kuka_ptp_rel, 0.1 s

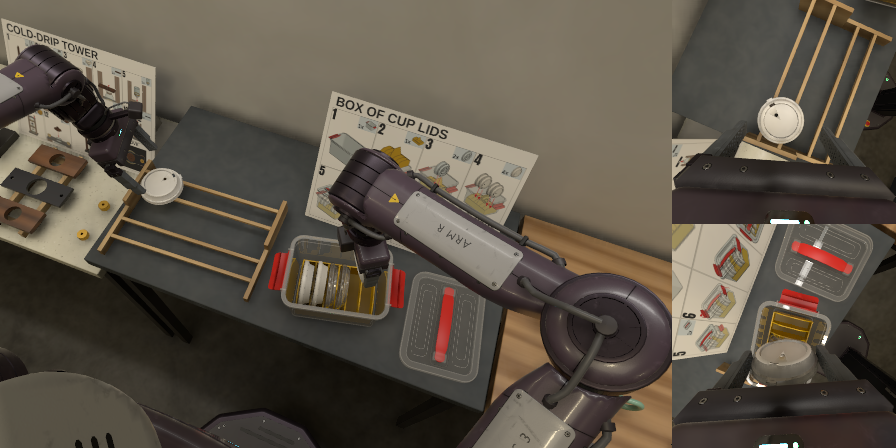R joints 117 21 -116 100 -70 17 43, 495 -78 207, 8 -3 -100, -83 -56 -5, 90. L joints 106 61 -127 71 -61 32 -145, 543 429 127, 10 -32 -94, -93 -36 2, 105. Torso joints 748. Base. Camera 150 -119 944, 46 13 -88, 37 -93 6

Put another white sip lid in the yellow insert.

R: PTP_REL {A1 0.92, A2 -1.74, A3 -1.82, A4 -0.88, A5 -0.28, A6 1.32, A7 4.22}
R: GRIP(87.9)
L: PTP_REL {A1 -0.16, A2 -0.17, A3 -0.14, A4 -0.34, A5 0.17, A6 0.01, A7 -0.42}
SET_torso({t1 -1.0})
